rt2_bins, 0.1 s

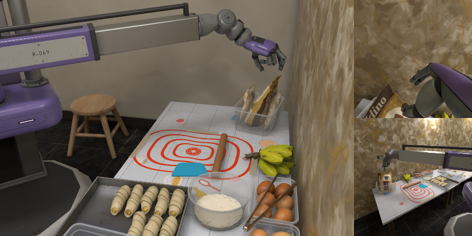R 300 908 235, 2 37 -93, 83 52 23, 52, tips 15 14 122, 23 81 123, 7 81 123, -8 32 79, -18 32 71. Camera 1119 85 589, -79 43 -44, 49 87 -3

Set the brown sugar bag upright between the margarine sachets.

0 129 129 119 128 129 128 113 128 128 128 128 128 128 128 128 128 128 128 128 128 128 128
